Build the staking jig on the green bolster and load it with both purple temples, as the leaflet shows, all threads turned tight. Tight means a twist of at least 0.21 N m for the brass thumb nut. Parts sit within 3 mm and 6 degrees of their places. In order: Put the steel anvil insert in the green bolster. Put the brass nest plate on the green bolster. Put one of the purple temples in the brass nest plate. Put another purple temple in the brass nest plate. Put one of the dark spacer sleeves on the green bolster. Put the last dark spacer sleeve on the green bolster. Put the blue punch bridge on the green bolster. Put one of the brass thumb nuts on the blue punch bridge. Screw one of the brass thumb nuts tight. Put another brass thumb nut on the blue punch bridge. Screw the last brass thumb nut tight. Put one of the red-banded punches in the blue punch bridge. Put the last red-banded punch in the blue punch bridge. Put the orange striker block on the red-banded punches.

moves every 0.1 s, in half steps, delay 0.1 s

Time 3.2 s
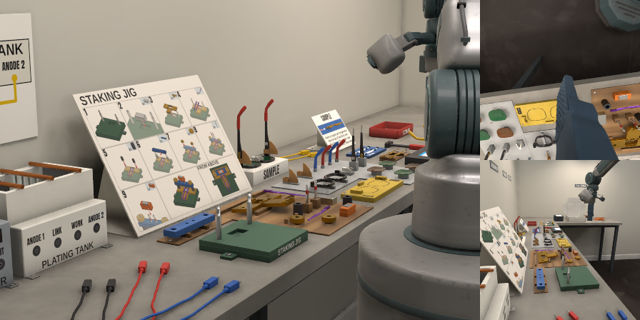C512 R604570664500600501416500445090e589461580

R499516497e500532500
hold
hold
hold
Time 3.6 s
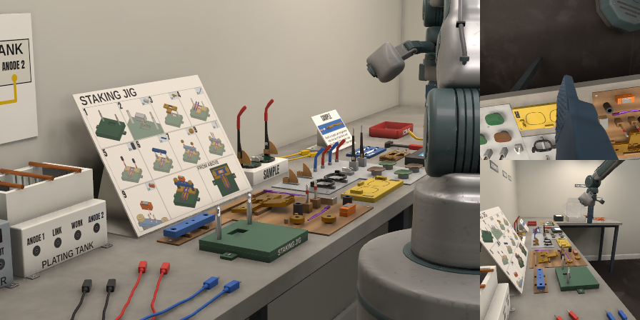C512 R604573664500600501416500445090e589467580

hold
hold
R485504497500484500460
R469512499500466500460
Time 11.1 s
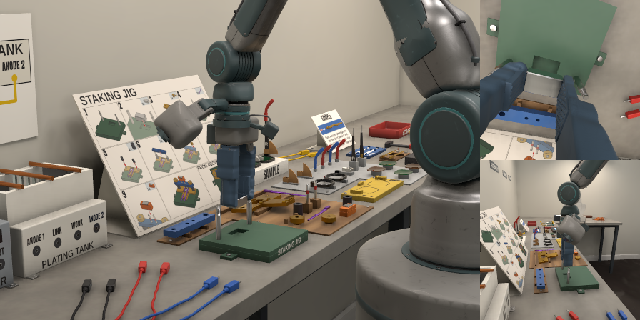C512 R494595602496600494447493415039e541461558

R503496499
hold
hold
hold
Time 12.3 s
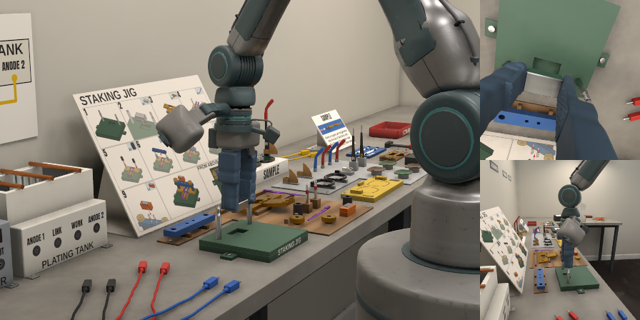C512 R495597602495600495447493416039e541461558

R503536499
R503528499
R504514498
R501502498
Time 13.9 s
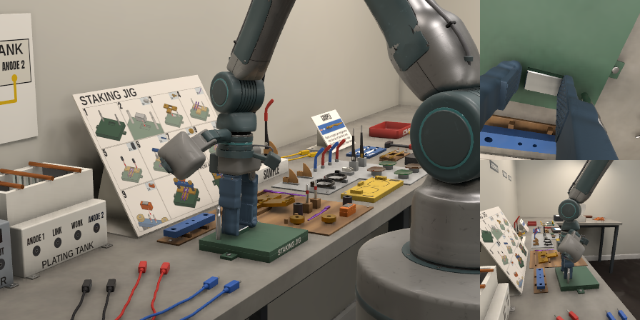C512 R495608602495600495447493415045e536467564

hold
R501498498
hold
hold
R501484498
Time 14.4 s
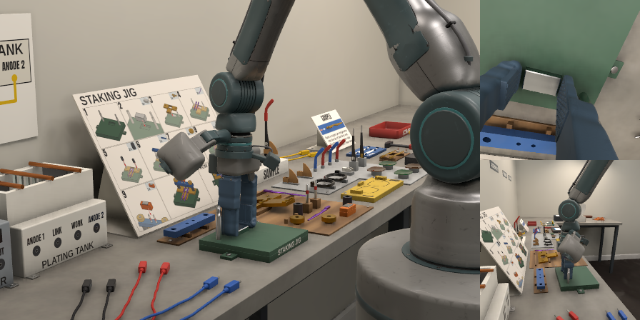C512 R494608602495600495447493415045e536467564

R501468498
R501450498
R503442499
R503436499
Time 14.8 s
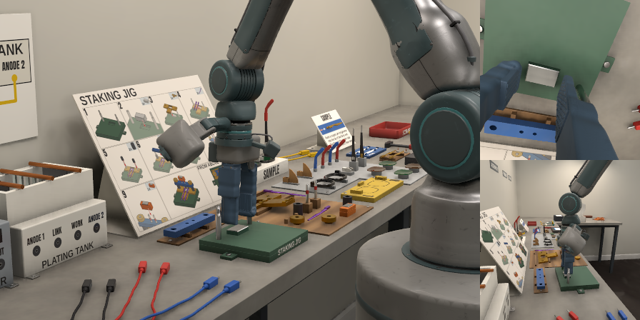C512 R494601601495600495447493415045e538464561

R503438502500500500503
R513448523499500497500
R526460551498500496500
R537482581494500494500
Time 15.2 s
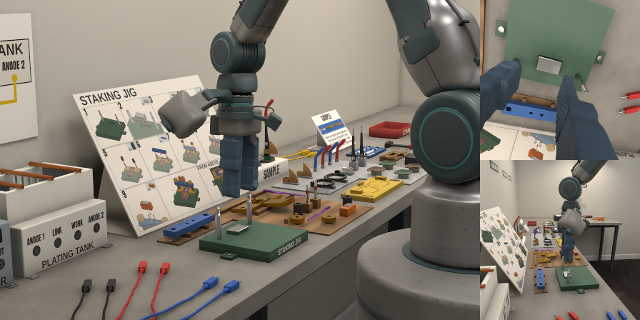C512 R496590605496600495447493415048e544459556

R546500596493500493500
R549516603494500491500
R549522603496500492500
R548528600497500493500
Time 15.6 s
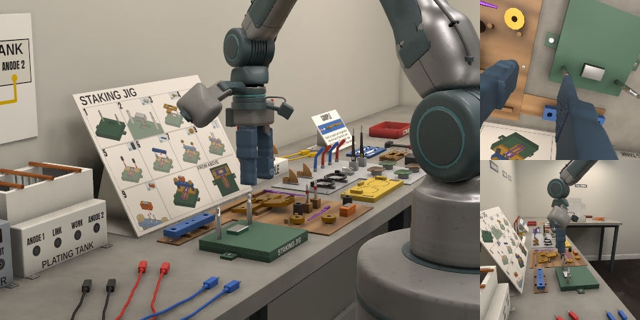C512 R505590625501599490447492416048e545464568

R546534599497500493500
R544538592497498491500
R538542583498498492500
R527540560499500494500
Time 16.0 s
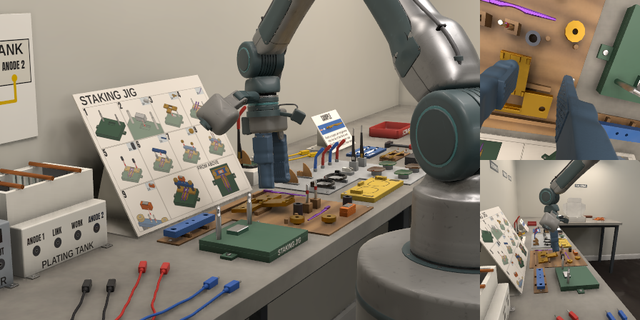C512 R514598645506599486447491416048e545476583

R518534534
R507518514501500498500
hold
R499498497
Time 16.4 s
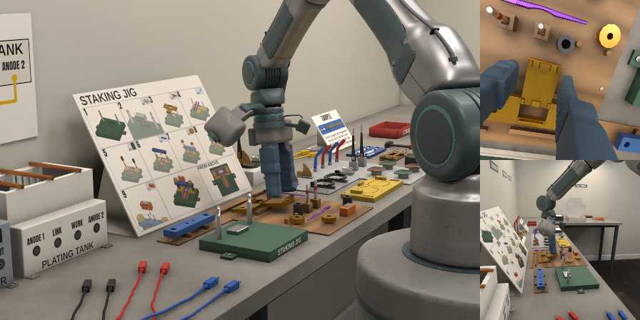C512 R518604652508599485447492416048e545484591

hold
R499498497
R499502497
R499506497
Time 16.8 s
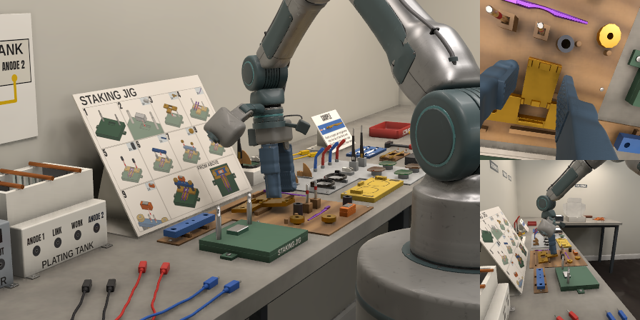C512 R518604652508599486447492416048e545484591

R499514497
R499520497
R500520500
R502516501
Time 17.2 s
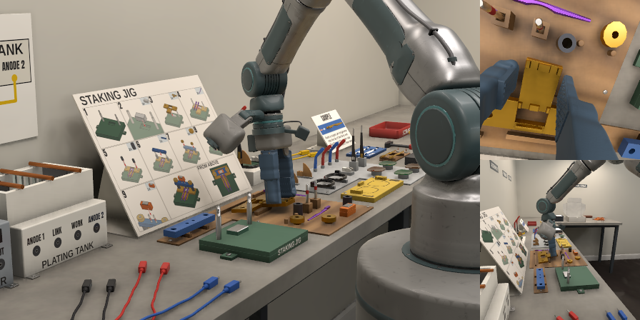C512 R517608652508599486447492416048e544486592

R502508501
R503502499
hold
R501496498502500501460
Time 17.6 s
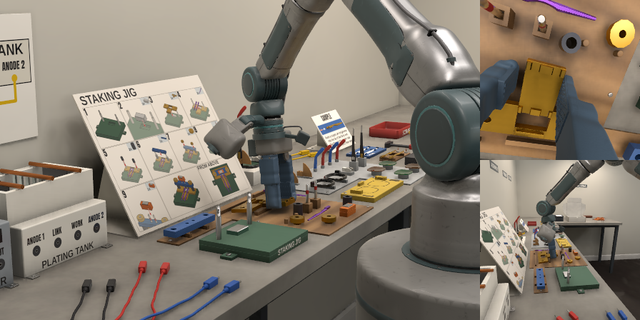C512 R518610653508599486447492416048e544487593

R499496497502500501460
R499496497500500500460
R499498497500500500460
R501498498500500500490
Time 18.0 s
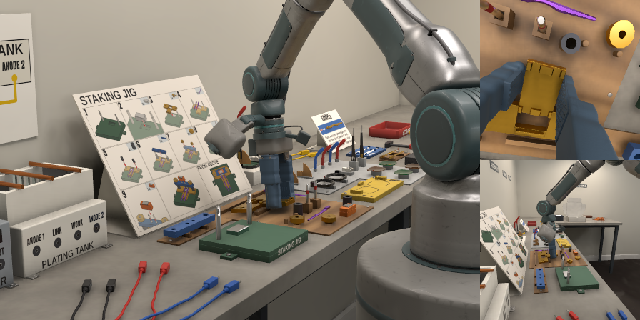C512 R518610653507599486447492416041e544487593

R501498498501500498490
R501498498501500498490
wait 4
R501492498
R499482497
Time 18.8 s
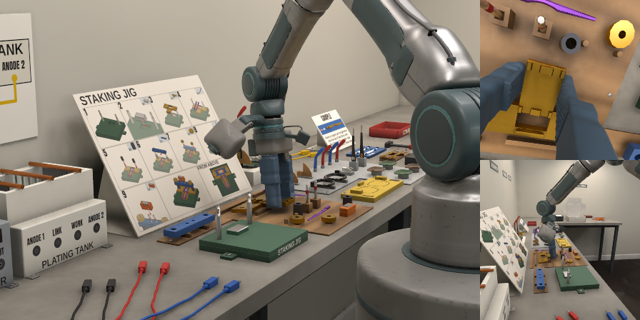C512 R518610653508599486447493416041e544487593

R497458483502500501500
R494436467502500504500
R489426442504500505500
R484434419506500506500
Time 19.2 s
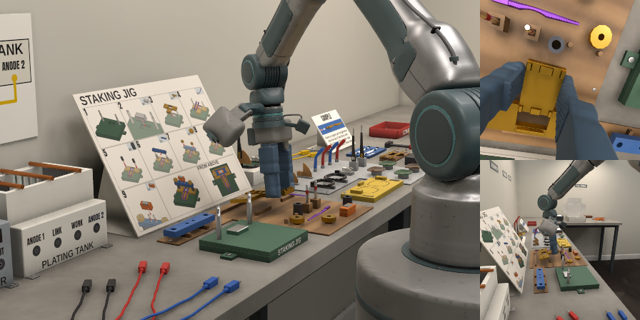C512 R517601648507599487447492415041e545482589

R480446404506500506500
R479456399504500508500
R480466397503500507500
R481472396504500508500
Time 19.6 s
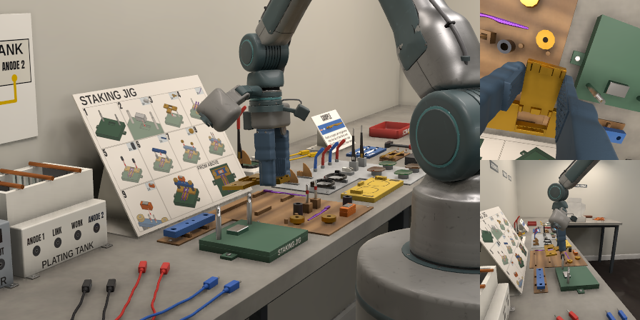C512 R513592629503599490447493415041e547467574

R480478394504500508500
R480482394504500508500
R481490400503500507500
R484498409503500507500
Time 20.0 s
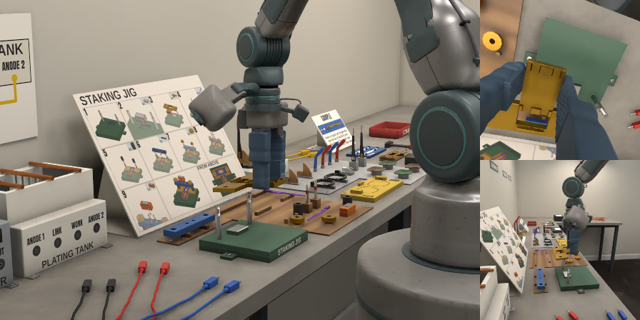C512 R509589607498600493448493415041e550458558

R487508433503500507500
R492512458
R497508483
hold
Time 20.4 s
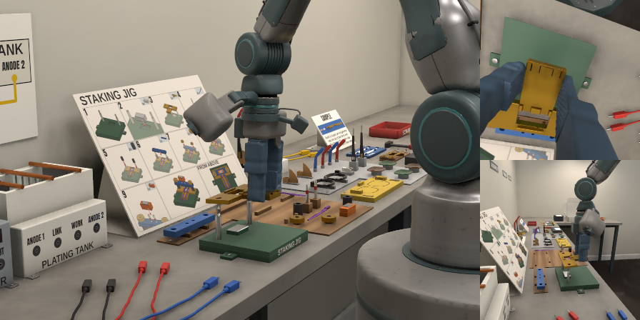C512 R506591594495600494448493415041e550455551

hold
hold
R501496498506502506500
R500500500510502510500
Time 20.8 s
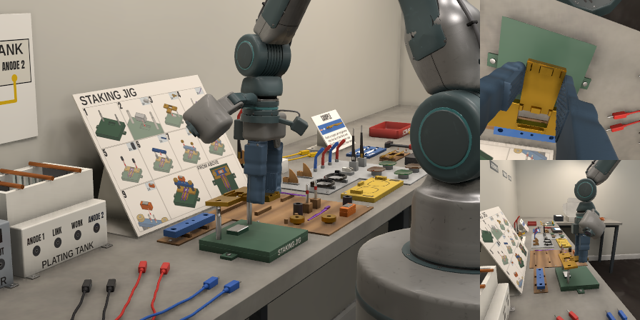C512 R506591594495600494448493415041e550455551

R502500501510500510500
R502498501509500508500
hold
R501496498
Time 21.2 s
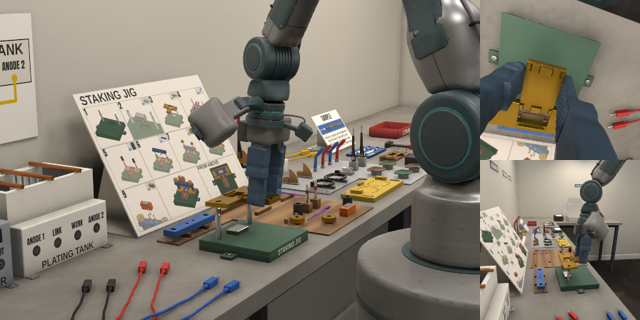C512 R506592595489599500448494415041e551454549

R501502498
R500510500
R501524498
R504538498
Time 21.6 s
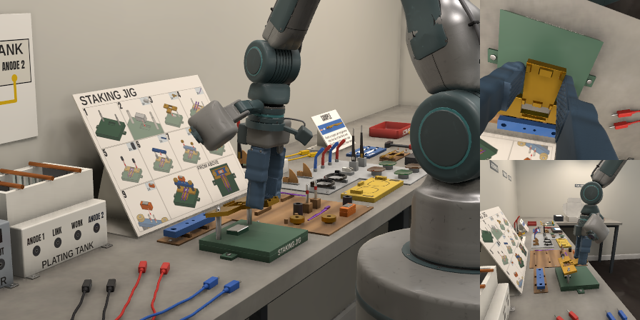C512 R505594595488599501448495415041e551454550

R505548496
R501550498
R501542498
R501532498500500500510
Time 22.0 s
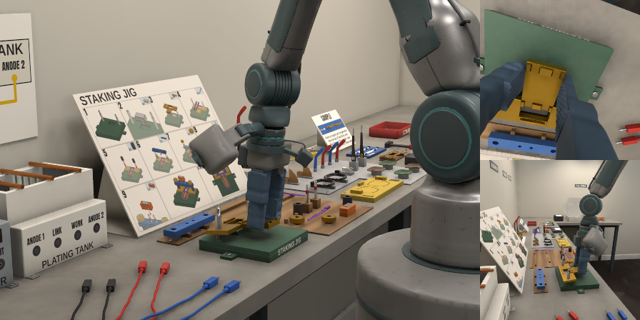C512 R506605595489599501448495415041e546458556

R503514499500500500506
R503504499
hold
hold
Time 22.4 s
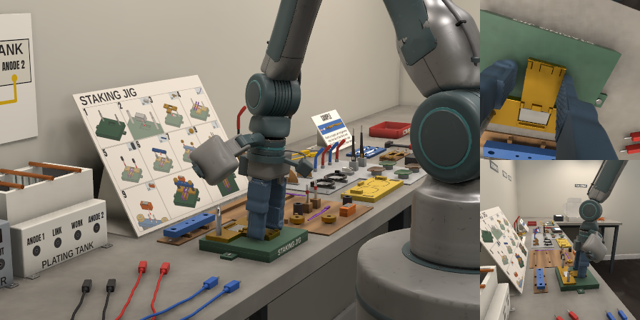C512 R506608595488599501448495415047e543461559

R499498497
R499498494
hold
hold
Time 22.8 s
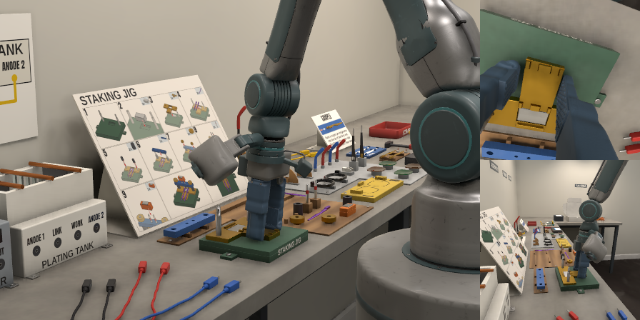C512 R506608594489599501448495415047e543461559

hold
R501490498
R501480498
R501470498
R503464502500500500487
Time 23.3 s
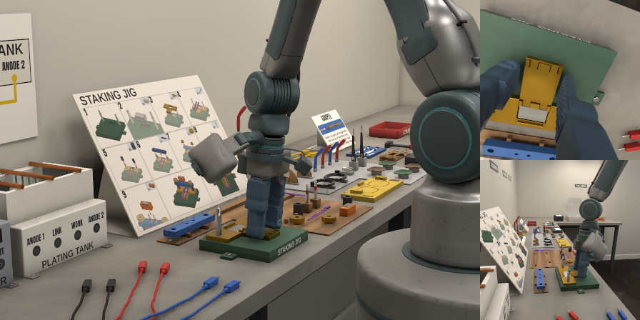C512 R506606594489599501447495415047e544460558

R513462521497506501500
R525466541496514499500
R538480565491522499500
R547494580490526500500
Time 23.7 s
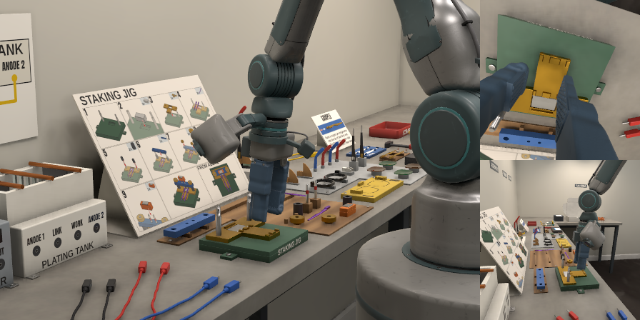C512 R508599598489599500444493418034e549457556

R550506587490528500500
R551512585490528500500
R547518577493528500500
R542522570494524501500
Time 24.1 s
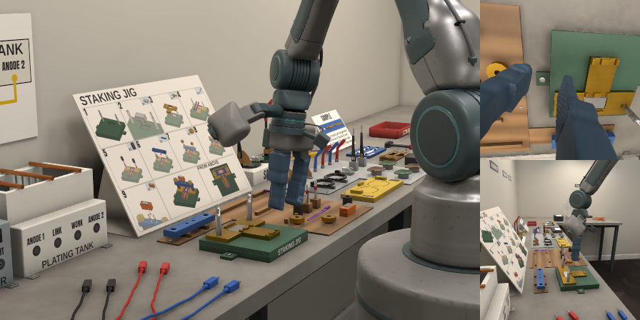C512 R518600616487599494429487431034e553461567

R530524549496518499500
R518522531497510501500
R507514512500504500500
hold
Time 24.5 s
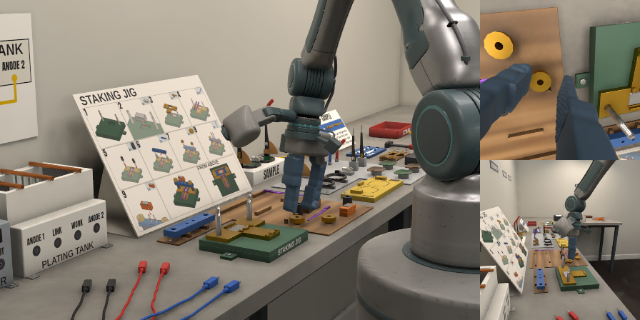C512 R524605627486599491420483442034e555467577

R499498497
hold
hold
hold
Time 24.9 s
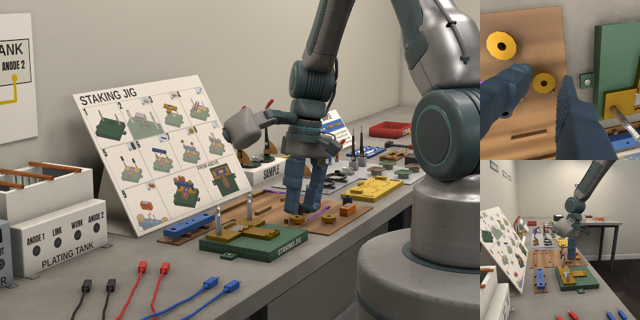C512 R525606628486599492420484442034e555468578

hold
R499498497
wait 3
R499506497
R501514498500498500500
R503522499
R503522502
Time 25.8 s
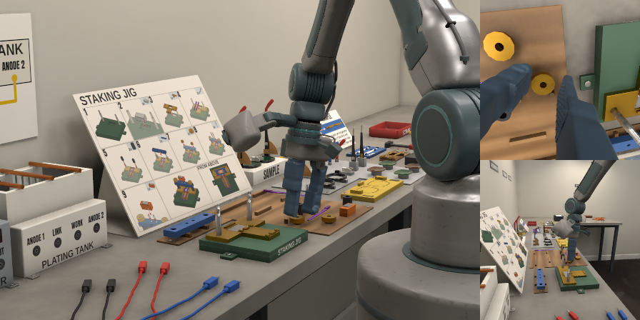C512 R525608628486599491420484442034e555469579

R503514499
hold
hold
R500496500500500500466
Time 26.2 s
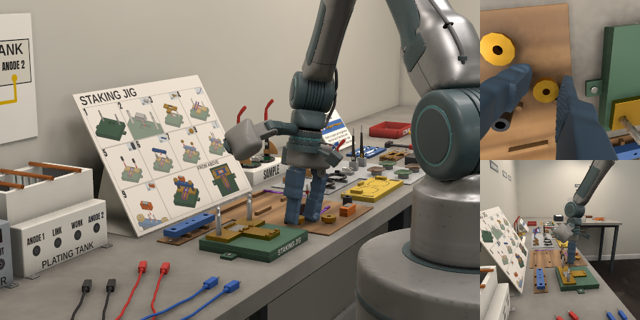C512 R525611628486599491421483442034e554471581

hold
hold
hold
hold
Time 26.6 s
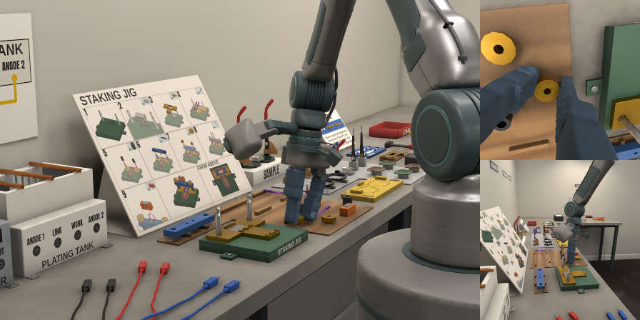C512 R525611629486599491421483442027e554471581

hold
R501488496
R501478496
R499466497
R499458502
R501444520501496498500
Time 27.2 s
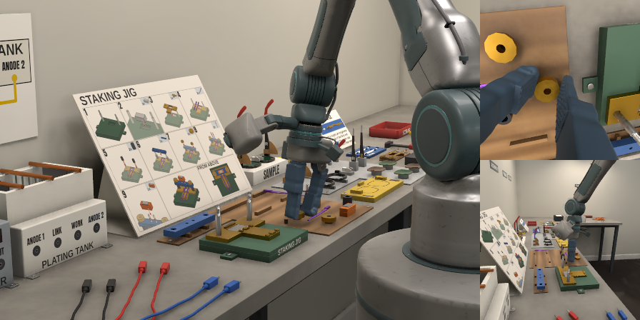C512 R525607628486599491421483442027e555469579

R504436541500490500500
R506444574500484500500
R508460599500480500500
R508480614498476499500
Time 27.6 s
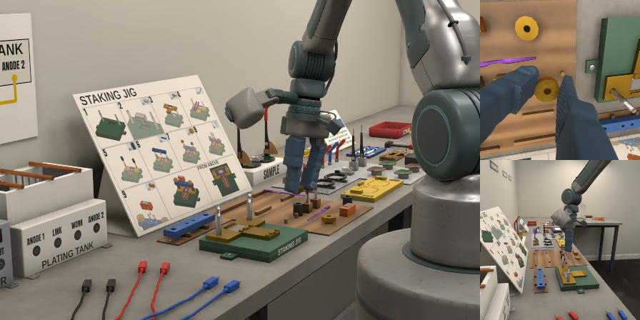C512 R526596637486599491425484436027e557467577

R508494617500476500500
R508508617503476499500
R508518614503476499500
R507534604503478499500
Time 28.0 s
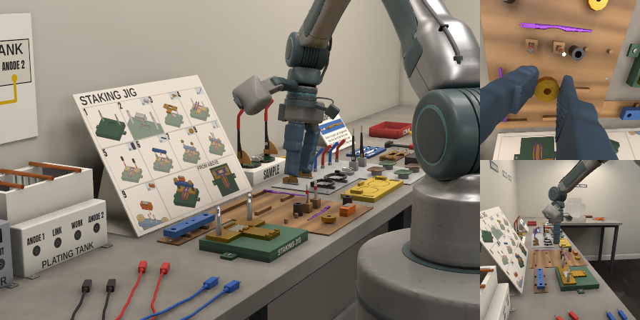C512 R527594661489599487437483425027e557480592

R504548590503482499500
R501550559503488499500
R500542529503492499500
R500524507
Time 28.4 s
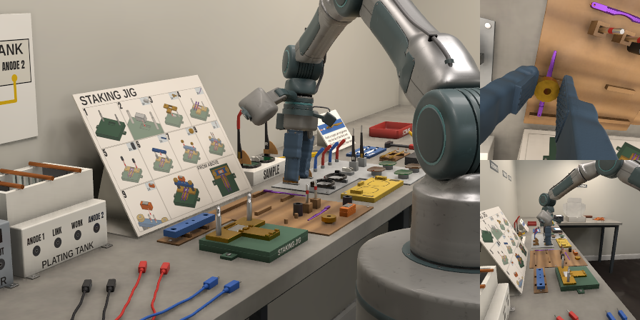C512 R529603680491599486447483417027e556499605

R500506500502500501500
hold
hold
R499502497
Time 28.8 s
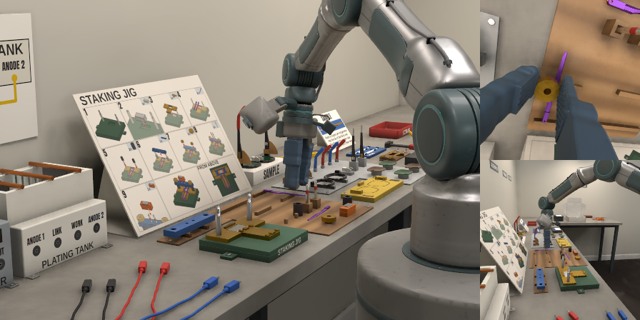C512 R529606681491599487448484416027e556501606

R498506496500502500500
R498510496
R499510497500500500510
hold
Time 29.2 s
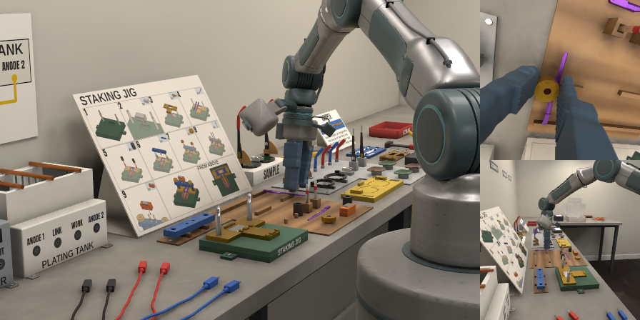C512 R528608681491599487448484416027e556502607

hold
hold
R498498496503500499500
R491498499507500497500
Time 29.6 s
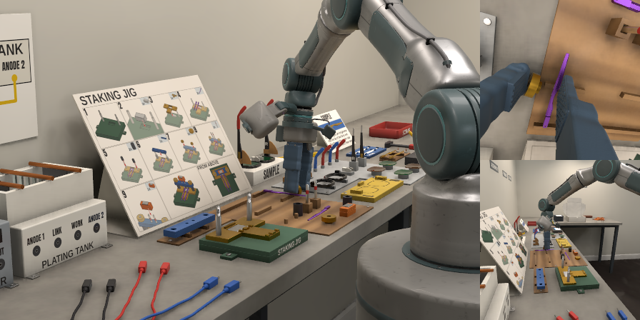C512 R529609681491599486448484416037e556503607

R483496500508500496500
R486498500509500494500
R494500498508500496500
R499500497508502496500
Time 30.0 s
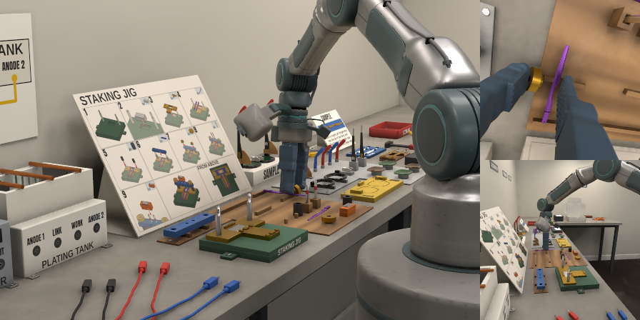C512 R526609682494599491448489415037e553501606

R501500498508500496500
R499502497508500496500
R499500497508500496500
R499500497508500496500
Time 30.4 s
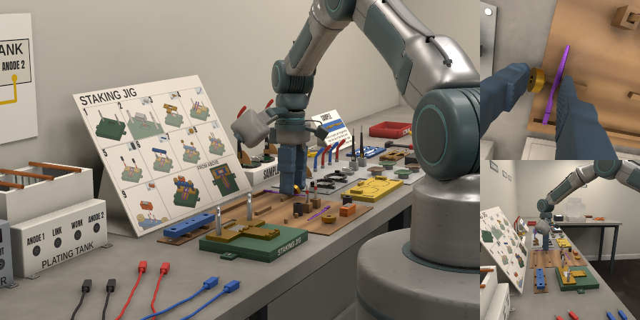C512 R526610682496600497447495415037e552499604

R499500497508500496500
hold
hold
hold
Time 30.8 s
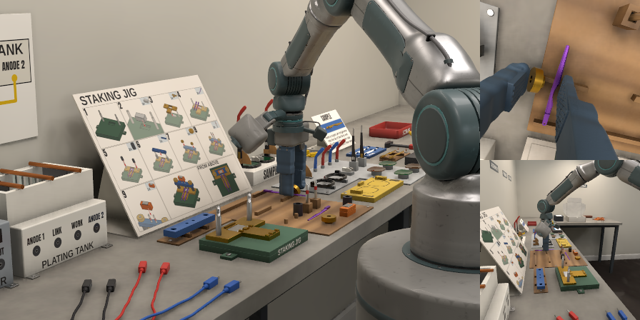C512 R526610682499600502447501415037e551497603

R499500497500500500463
hold
hold
hold
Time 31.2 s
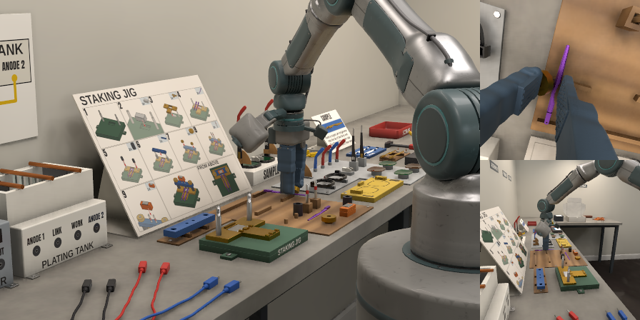C512 R527609683500600503447502415014e552497603

hold
hold
hold
hold
R498490496
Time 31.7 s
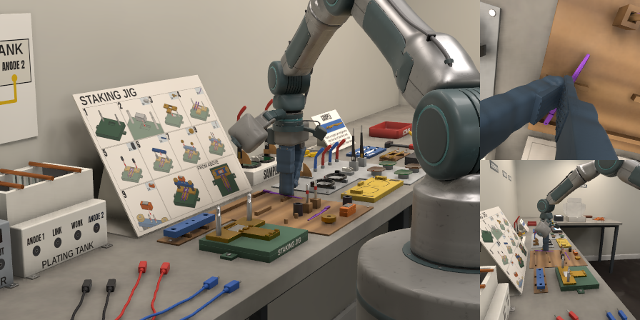C512 R526610682499600502447501415000e551497603

R499474497498500499540
R502458501500500500540
R503452502500500500540
R505452503500500500540
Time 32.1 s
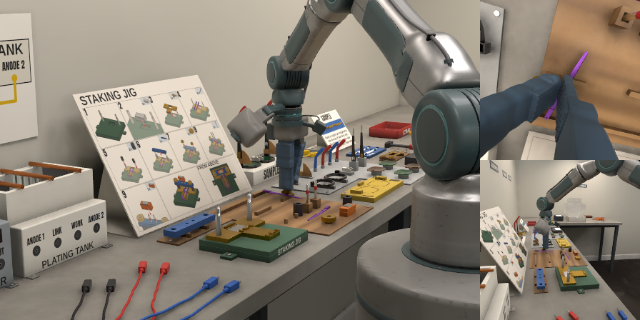C512 R526606682500600501447501415012e552495602

R503456502500500500540
R503464502500500500529
R502472501
R500484500
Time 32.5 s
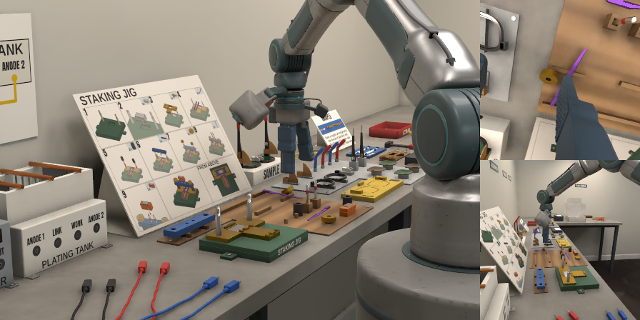C512 R527597683499600501447501415080e553492600

hold
hold
hold
R497506498496500502460
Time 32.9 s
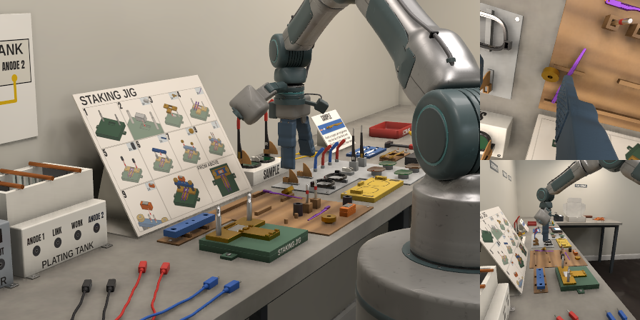C512 R527595684500600501447501415080e553491600

R494512498491500506460
R493520500486498510460
R490522500483500510460
R488526499482500512500
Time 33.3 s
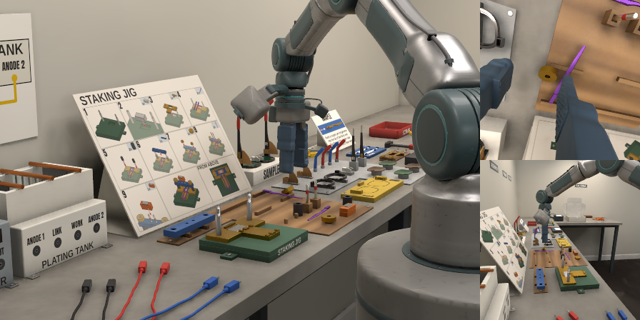C512 R526599684495600493448492415043e553496603

R488526499483500510500
R491520499486500510500
R491514499490500508500
R497506498495500504500
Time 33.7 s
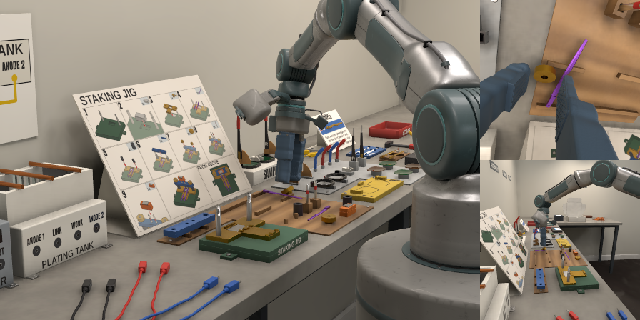C512 R524604684488598482449478417036e554507609

hold
hold
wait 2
R499504497
R499512497
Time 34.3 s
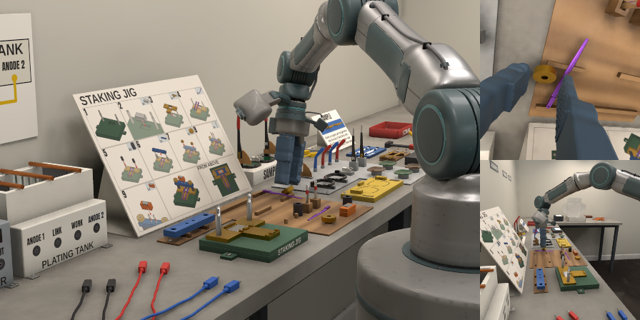C512 R524605684487597481449476417036e555510610

R499518497
R499518497
R501512498
hold
